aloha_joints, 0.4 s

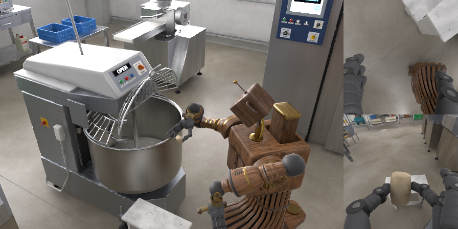R joints 40 59 140 89 -73 109, 460 -178 925, 60 68 -41, 73 -68 -4, 32, tips 0 -26 145, 23 78 145, 0 24 146, -23 84 143. L joints -6 144 118 138 -62 108, 435 370 799, 0 0 -100, 0 -100 0, 126, tips 0 76 145, 23 -74 147, 0 -74 147, -23 -74 147. Torso joints 378. Camera 867 1313 2087, -20 -82 -54, -97 24 -1
[-0.109, 2.506, 2.062, 2.408, -1.078, 1.893, 1.00, 0.000, 0.076, 0.145, 0.023, -0.074, 0.147, 0.000, -0.074, 0.147, -0.023, -0.074, 0.147, 0.703, 1.023, 2.443, 1.559, -1.277, 1.894, 0.25, 0.000, -0.026, 0.145, 0.023, 0.078, 0.145, 0.000, 0.024, 0.146, -0.023, 0.084, 0.143, 0.378]

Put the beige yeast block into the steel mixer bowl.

[-0.109, 2.505, 2.062, 2.408, -1.078, 1.893, 1.00, 0.000, 0.076, 0.145, 0.023, -0.074, 0.147, 0.000, -0.074, 0.147, -0.023, -0.074, 0.147, 0.687, 1.070, 2.435, 1.571, -1.249, 1.882, 0.13, 0.000, -0.015, 0.141, 0.023, 0.079, 0.145, 0.000, 0.006, 0.140, -0.023, 0.089, 0.140, 0.378]
